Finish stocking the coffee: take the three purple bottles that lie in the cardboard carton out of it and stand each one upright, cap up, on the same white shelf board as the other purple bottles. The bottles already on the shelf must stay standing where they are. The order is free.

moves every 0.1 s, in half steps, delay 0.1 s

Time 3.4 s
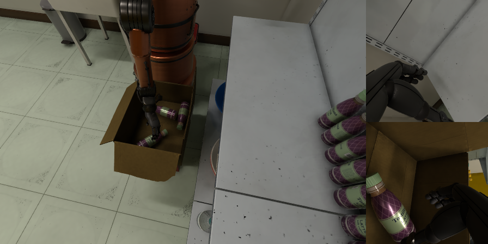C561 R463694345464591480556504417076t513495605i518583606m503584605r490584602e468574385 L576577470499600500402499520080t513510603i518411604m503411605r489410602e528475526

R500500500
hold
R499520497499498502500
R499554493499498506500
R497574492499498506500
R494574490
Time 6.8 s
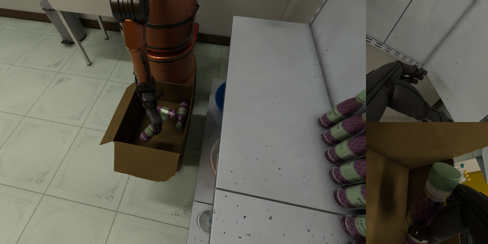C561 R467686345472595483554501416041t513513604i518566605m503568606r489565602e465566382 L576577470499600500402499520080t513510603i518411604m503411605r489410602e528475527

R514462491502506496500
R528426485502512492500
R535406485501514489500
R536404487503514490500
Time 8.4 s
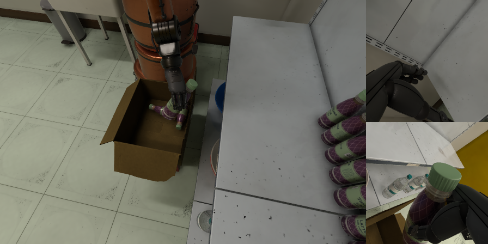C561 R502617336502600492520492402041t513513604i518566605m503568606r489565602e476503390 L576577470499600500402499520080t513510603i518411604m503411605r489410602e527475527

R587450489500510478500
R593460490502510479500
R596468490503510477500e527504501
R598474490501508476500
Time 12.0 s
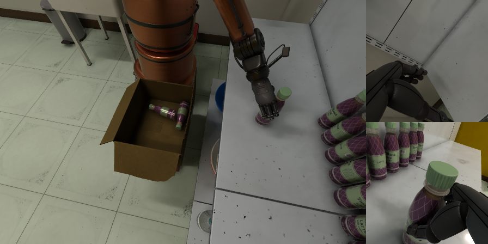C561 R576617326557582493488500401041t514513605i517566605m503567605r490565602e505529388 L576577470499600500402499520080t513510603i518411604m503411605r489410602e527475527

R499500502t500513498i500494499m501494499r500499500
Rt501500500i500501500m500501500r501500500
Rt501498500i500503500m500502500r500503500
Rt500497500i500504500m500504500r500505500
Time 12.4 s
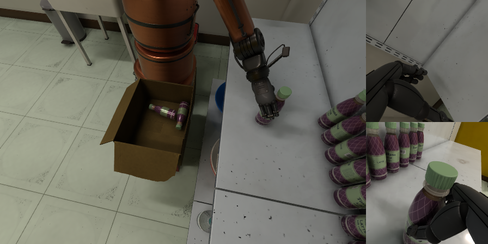C561 R576617326558581493488500401044t514511605i517567605m503568605r489565602e505529388 L576577470499600500402499520080t513510603i518411604m503411605r489410602e527475527

Rt499489500i500511500m500511500r500512500
Rt499479498i500519499m500521499r500520500
Rt499480497i500513500m500515500r500516500
Rt499491499m500507500
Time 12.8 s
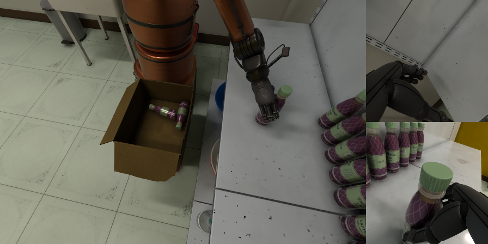C561 R576617326557582493488500401069t514499605i517579606m503581606r489578602e505529388 L576577470499600500402499520080t513510603i518411604m503411605r489410602e527475527

Rt499500500i500502500r500503500
Rm500499500
hold
hold
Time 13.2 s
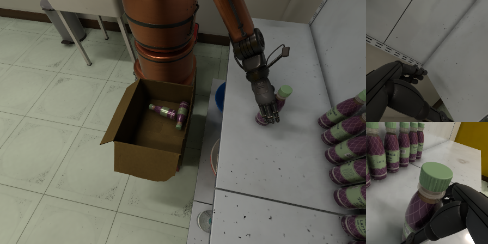C561 R576617326557582493488500401080t513490603i518587605m503588606r489588602e505529388 L576577470499600500402499520080t513510603i518411604m503411605r489410602e527475527

R474482502
R447468506
R423464509502500501500t500501500
R411470514
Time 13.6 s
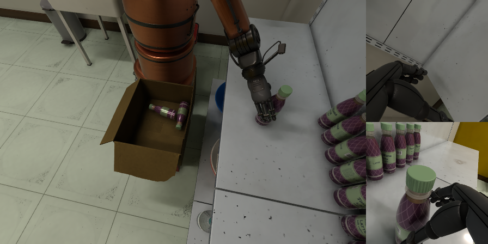C561 R570613327557582493488499401080t513491604i518587605m503587606r489588602e500524387 L576577470499600500402499520080t513510603i518411604m503411605r489410602e528475527

R404482519504502502500
R399494524506504505500t500503501i500497500m500497500r500497500
R398504526508504506500t500507502i500496501m500498500
R400512527508504506500t500503501i500498500m500497500
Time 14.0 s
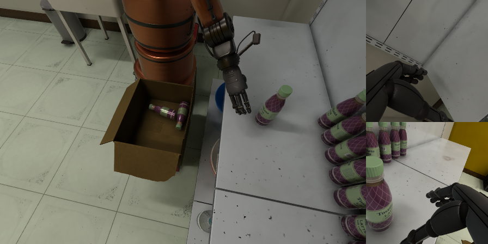C561 R550609331555583494487502401080t513492604i517586605m503587606r489587602e485513387 L576577470499600500402499520080t513510603i518411604m503411605r489410602e527475527

R402520527510504507500t500507502i500499500r500499500e440486502
R405526531510506507500t500499500i500503499e445494501
R406532532511506506500t500506501i500501500m500497500
R408536533512506507500t500496499i500505498m500500499
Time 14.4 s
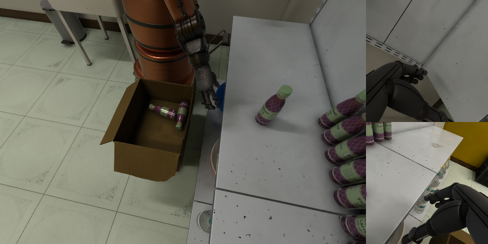C561 R527614338551586498482508402070t513499606i517579607m503584605r489585602e472509387 L576577470499600500402499520080t513510603i518411604m503411605r489410602e527475527

R411542532511506508500t500505501i500502500m500498500
R415544532511506508500t500495499i500504499m500501500
R416552535512506507500t500504500i500502499m500499500
R421558535512504507500t500512501i500496501m500496500
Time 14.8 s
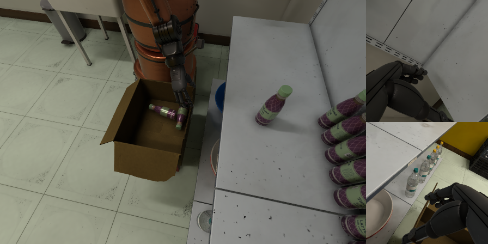C561 R507623345546589503477515404070t513499606i517582607m503582605r489585602e463510387 L576577470499600500402499520080t513510603i518411604m503411605r489410602e527475527

R427564536512504507500t500519501i500492501m500494500
R433568537512506507500t500492498i500502499m500503500
R437574537513506505500m500505500
R442576537512504504500
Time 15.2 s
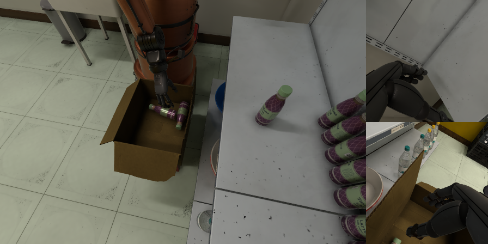C561 R491637354542590510473523407056t513510607i517577607m503579605r489585602e455518385 L576577470499600500402499520080t513510603i518411604m503411605r489410602e527475527

R445580539512504504500e460566495
R450582539512504504500
R454584539512504504500
R459586539510504503500
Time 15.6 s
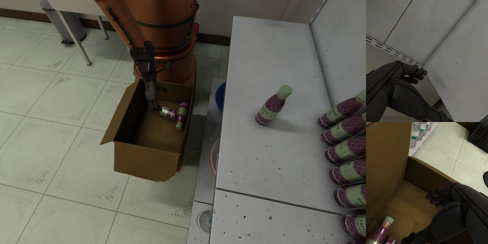C561 R479655363540590517469531410075t513496604i517583605m503584605r489585602e446533384 L576576470499600500402499520080t513510603i518411604m503411605r489410602e528475527

R465588540510504503500
R470590541509502505500
R477590540507502504500
R484588539506502501500
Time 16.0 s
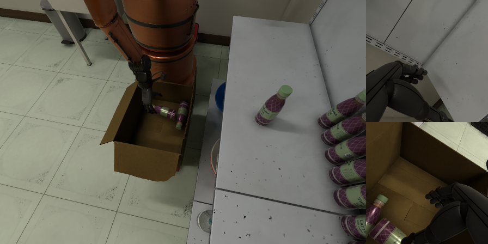C561 R471675372538589523466537414076t513495604i517583605m503584605r489585602e442550385 L576577470499600500402499520080t513510603i518411604m503411605r489410602e528475527

R493580535504502502500
R499566527502502501500
R501536514
hold
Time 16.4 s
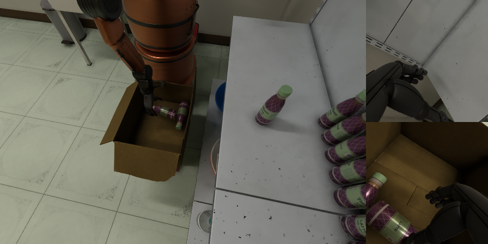C561 R469692379538589526465540415076t513495604i517583605m503584605r489585602e442567388 L576577470499600500402499520080t513510603i518411604m503411605r489410602e528475527

R500500500
hold
R503504504501500503500
R510530515498498508500
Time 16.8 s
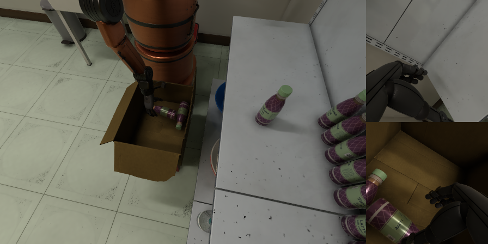C561 R469694380538589526464540415076t513495604i517583605m503584605r489585602e442569389 L576577470499600500402499520080t513510603i518411604m503411605r489410602e528475527

R519560528497498514500e546560506
R522570532498498512500
R517566527499500506500t500507500i500495500m500494500r500494500
R514554521t500513500i500488500m500488500r500488500
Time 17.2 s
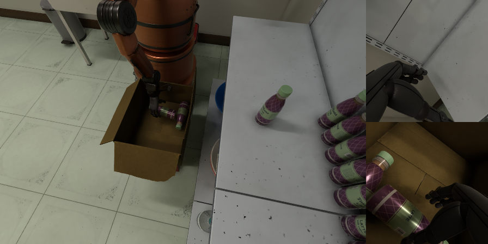C561 R472707386530592525463536414075t513496604i517583605m503584605r489584602e450579390 L576577470499600500402499520080t513510603i518411604m503411605r489410602e527475527

R510542515t500512500m500488500r500489500
R505524507t500512500i500490500m500488500r500489500
Rt500513500i500489500m500501500r500488500
Rt500502500i501500500m500501500r500495500
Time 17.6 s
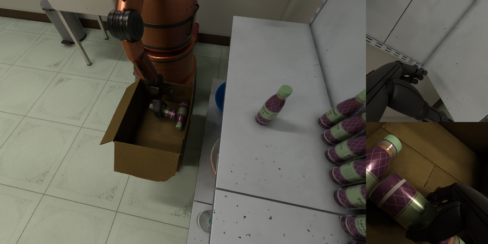C561 R474714388530592525462535414050t513508605i517571606m503571605r489570602e454589395 L576577470499600500402499520080t513510603i518411604m503411605r489410602e527475527

Rt500512499i500496500m500497500
Rt501523496i500490499m500492499r500497499
Rt502530493i499484498m500491498
Rr500495499
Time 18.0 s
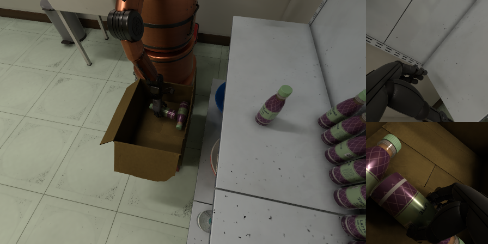C561 R474714388530592525462535414047t513511605i518570606m503570605r489568602e454589395 L576577470499600500402499520080t513510603i518411604m503411605r489410602e527475527

Rt501529492i500482497m500490498
Rt501528493
hold
hold
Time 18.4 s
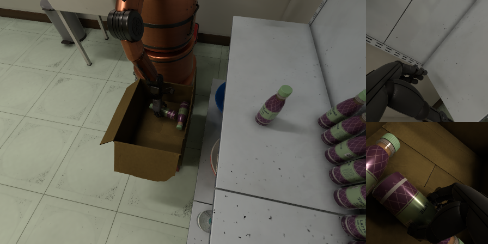C561 R474714388530592525462535414044t514513604i517569605m503569605r489567602e454589395 L576577470499600500402499520080t513510603i518411604m503411605r489410602e527475527

hold
hold
R495476493497500501500
R491450484496498503500
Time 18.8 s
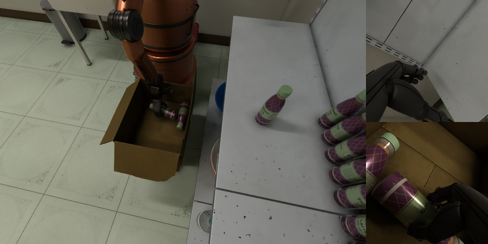C561 R474714388530592525462535414043t514513604i517569605m503569605r489567602e454589395 L576577470499600500402499520080t513510603i518411604m503411605r489410602e527475527

R489428478498496508500
R491410475498492512500
R496400473496488516500t500528493m501492499r501496500
R499404477495488518500
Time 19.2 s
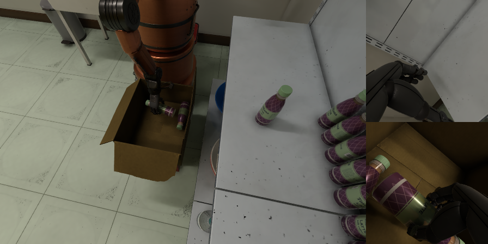C561 R472697383522595523464530412043t514513604i517569605m503569605r489567602e455574387 L576577470499600500402499520080t513510603i518411604m503411605r489410602e527475527

R500440487496492512500
R500480496
R500498500
hold
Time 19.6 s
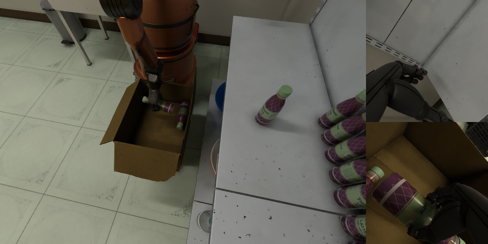C561 R471687380514596522466526409044t513513604i518569605m503569605r490567602e460561382 L576577470499600500402499520080t513510603i518411604m503411605r489410602e527475527

R501492498501500503500
R506458492497494510500e521464491
R513422484492484519500e546434486
R515402481491480525500e561412487
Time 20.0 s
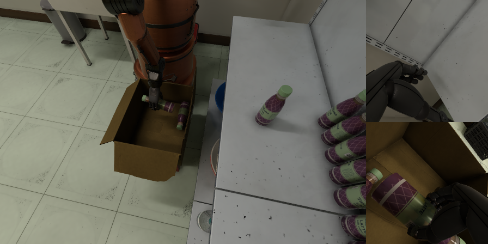C561 R472681379509597521468523408044t513513604i518569605m503569605r490567602e462558381 L576577470499600500402499520080t513510603i518411604m503411605r489410602e527475527

R515396481491480529500
R516394482491480529500
R520394483491480529500
R522392484490478528500e559412522
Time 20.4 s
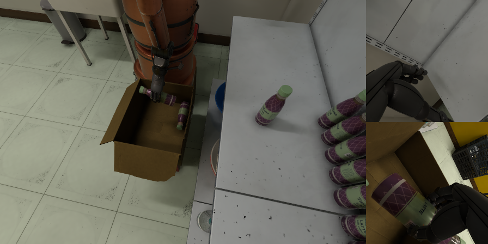C561 R475658374485598514479510403044t513513604i518569605m504569605r490567602e477538379 L576577470499600500402499520080t513510603i518411604m503411605r489410602e527475527

R524394485490478528500e549414528
R525398486490480528500
R530400486490480528500
R535402485490478528500
